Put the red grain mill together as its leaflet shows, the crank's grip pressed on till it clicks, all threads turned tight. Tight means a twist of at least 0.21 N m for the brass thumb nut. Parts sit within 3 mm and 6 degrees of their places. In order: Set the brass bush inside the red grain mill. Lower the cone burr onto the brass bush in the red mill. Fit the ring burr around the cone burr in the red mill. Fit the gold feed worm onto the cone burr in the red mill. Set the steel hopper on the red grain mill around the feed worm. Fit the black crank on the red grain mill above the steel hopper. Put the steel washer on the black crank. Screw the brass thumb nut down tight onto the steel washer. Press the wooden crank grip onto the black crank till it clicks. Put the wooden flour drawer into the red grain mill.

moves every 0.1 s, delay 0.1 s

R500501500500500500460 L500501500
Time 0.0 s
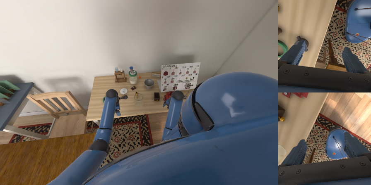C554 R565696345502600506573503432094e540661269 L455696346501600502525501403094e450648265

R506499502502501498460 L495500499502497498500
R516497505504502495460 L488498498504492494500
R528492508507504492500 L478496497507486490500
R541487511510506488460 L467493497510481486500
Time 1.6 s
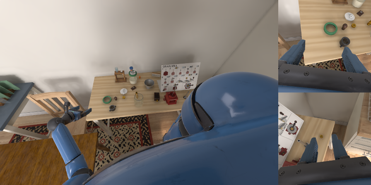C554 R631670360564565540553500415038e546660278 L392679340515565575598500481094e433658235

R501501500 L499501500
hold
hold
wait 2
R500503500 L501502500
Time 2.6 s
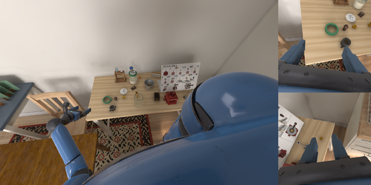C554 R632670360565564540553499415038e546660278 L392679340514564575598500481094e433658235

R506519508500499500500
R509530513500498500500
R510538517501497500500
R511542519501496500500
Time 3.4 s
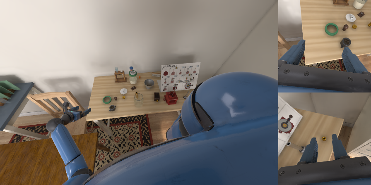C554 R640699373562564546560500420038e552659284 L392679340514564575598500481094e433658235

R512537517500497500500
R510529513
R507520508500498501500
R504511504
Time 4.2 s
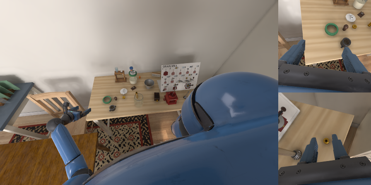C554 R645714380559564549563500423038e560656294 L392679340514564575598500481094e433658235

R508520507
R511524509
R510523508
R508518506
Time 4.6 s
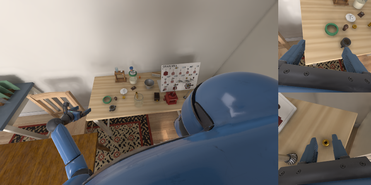C554 R649722383559564549563500423038e565653299 L392679340514564575598500481094e433658235

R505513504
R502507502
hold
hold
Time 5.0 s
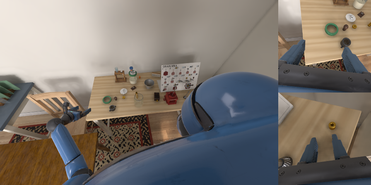C554 R651726384559564549563500423038e570650304 L392679340514564575598500481094e433658235

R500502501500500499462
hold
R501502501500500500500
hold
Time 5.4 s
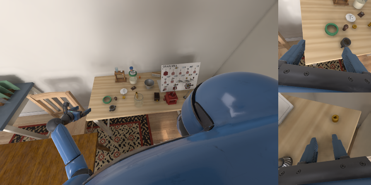C554 R651726384560564549563500423037e570650304 L392679340514564575598500481094e433658235

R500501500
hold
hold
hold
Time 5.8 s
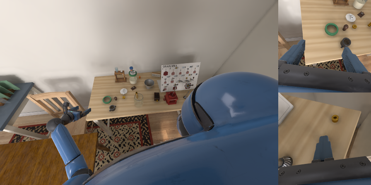C554 R651726384559564549563500423000e570650304 L392679340514564575598500481094e433658235

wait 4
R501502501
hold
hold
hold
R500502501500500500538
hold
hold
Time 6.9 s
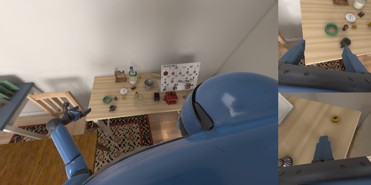C554 R651726385559564549563500423000e570649304 L392679340514564575598500481094e433658235

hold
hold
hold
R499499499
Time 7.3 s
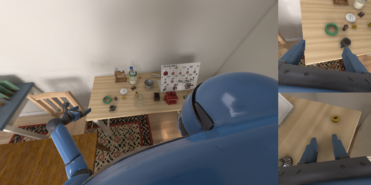C554 R651726385559564549563500423038e570649304 L392679340514564575598500481094e433658235

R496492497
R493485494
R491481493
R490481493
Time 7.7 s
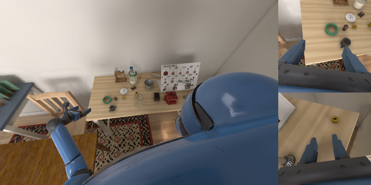C554 R649722383559564549563500423038e566652300 L392679340514564575598500481094e433658235

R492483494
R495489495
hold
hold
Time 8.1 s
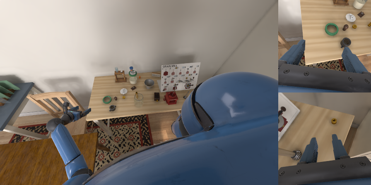C554 R646714380559564549563500423038e561656294 L392679340514564575598500481094e433658235

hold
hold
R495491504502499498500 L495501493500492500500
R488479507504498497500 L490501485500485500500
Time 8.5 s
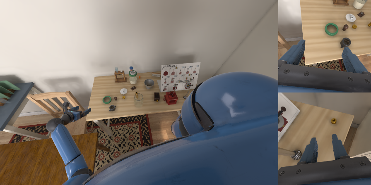C554 R645714380559564549563500423038e560656293 L392679340514564575598500481094e433658235

R479467510505497495500 L486501476500479500500
R472458513506495494500 L483500471500475501500
R466455514507494494500 L485500475500478501500
R462456514507494494500 L490501482500485500500
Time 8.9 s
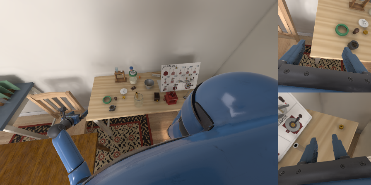C554 R637700385561556556567501426038e554658288 L386679330491565576599500511094e441660226

R458459514507493495500 L494502491500492500500
R455461513506493496500
R452465511505492496500 L500501501500500500500
R449469509505491497500
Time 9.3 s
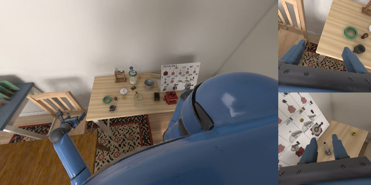C554 R619681390559546567574503433038e546660281 L383679325480564574597500526094e444661222

R446474507505491498500
R444479505504490499500
R442487502502489499500
R440496499500489500500
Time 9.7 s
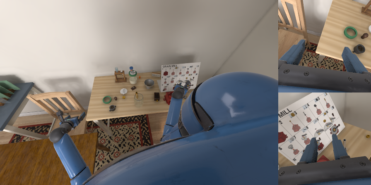C554 R595669393550539577583504444038e542661273 L383678326480564574597500526094e444661222

R439506495499489501500
R440513491498488501500
R443521487497488501500
R446527483496488502500
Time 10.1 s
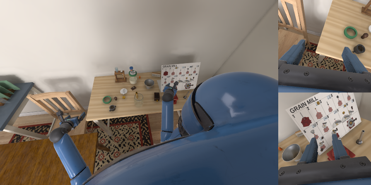C554 R569669391537540584591504459038e540660263 L383679326480564574597500525094e444661222

R449531479495488502500
R452534477495488502500
R456535474495489503500
R461532474495489503500
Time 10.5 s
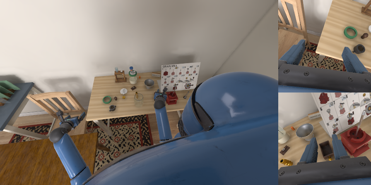C554 R546681382521546586597504474038e543659252 L383678326480564574597500525094e444661222

R470524478497491502500
R479516484498494502500
R490510491
R497505498
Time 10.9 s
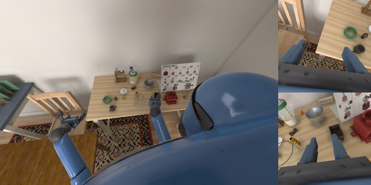C554 R533691373509551586599506486038e548657245 L383678326480564574597500525094e444661222

L500502500
hold
hold
hold
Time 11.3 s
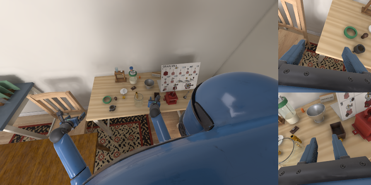C554 R532692372508551585599506487038e548657245 L383679325480564574597500525094e444661222

R500500499
hold
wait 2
B500499497
B501494489
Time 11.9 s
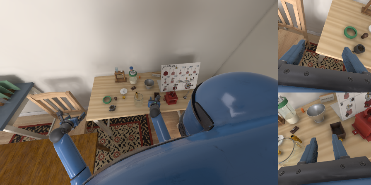C554 R532691372508551585599506487038e548657245 L383679325480564574597500525094e444661222

B503488478
B504482466
B504477455
B505471445
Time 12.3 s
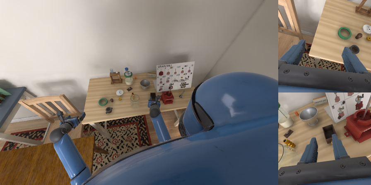C554 R533691372508551586599506487038e549657246 L384679326481564574597500525094e445661223

B506467438
B506464432
B506463427
R500501499 B506461424
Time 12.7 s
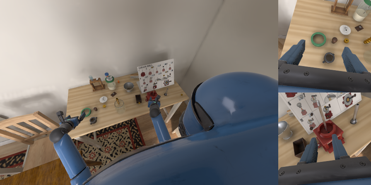C554 R532691372508552585599506487038e548657244 L383679325480564574597500525094e444661221

B506461423
B507460425
R496495490501499500500 B506463428
R493491484 B505466433
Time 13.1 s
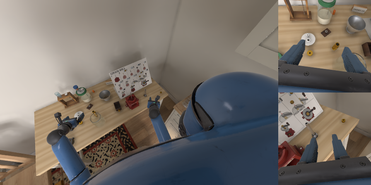C555 R528693364507553585599507487038e544655231 L379678318480565573597501525094e439659209

B504470439
B504474447
R495504501 B504478456
B504482467
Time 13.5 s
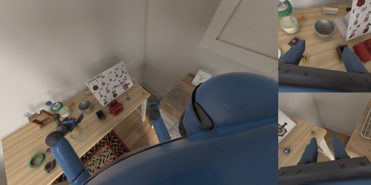C554 R529690367507551586599507488038e546655237 L380677320480564574597500526094e441660216

R496503500 B504488478
B502495490
hold
R493498492
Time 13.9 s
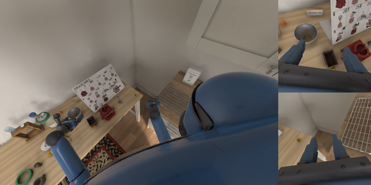C555 R527691365507552585599507488038e545654233 L379678318480565574597501526094e439660211

hold
hold
hold
hold
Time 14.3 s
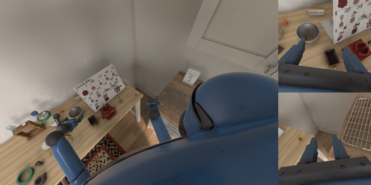C555 R528690366507551586599507488038e547655236 L380678320480564574597500526094e442660215

hold
hold
L497501496
R496500497 L499500497
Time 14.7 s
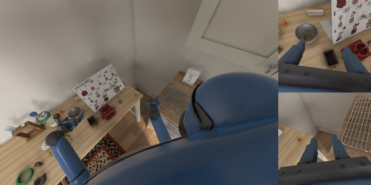C555 R528691366507551585599507488038e546655235 L379678319480564574597500526094e441660213

R490501504500499500500 L500501499
R482502513500498500500
R470504521499496499500
R459505527498495499500
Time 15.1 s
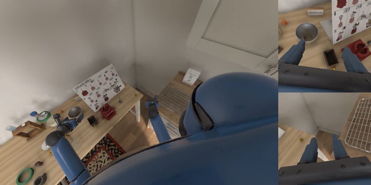C555 R525691369506551586599507489038e546656239 L380678319480564574597500526094e441660214

R452509529498494499500
R450513528497494499500
R451519526496494499500
R454525525495494499500
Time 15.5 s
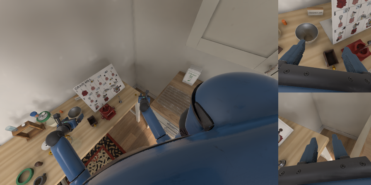C555 R506694382500554584600505497038e541660257 L380678319480564574597500526094e441660214

R460530524494495498500
R466533522494496497500 L499501498
R476530516495498497500
R486523510495499498500
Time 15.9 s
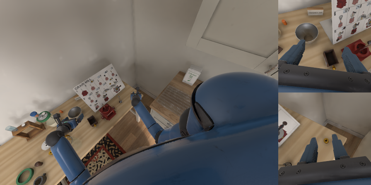C555 R488707393496560580600502504038e530659275 L380677319480564574597500526094e441660214

R493513503497499499500
R498504499
hold
hold
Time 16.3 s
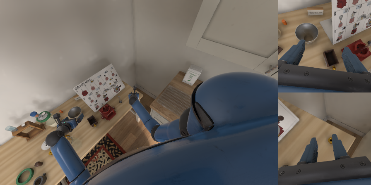C555 R485713397496564577600500505038e526658281 L380678319480564574597500526094e441660213

R499501498
hold
R500503500
R506508503
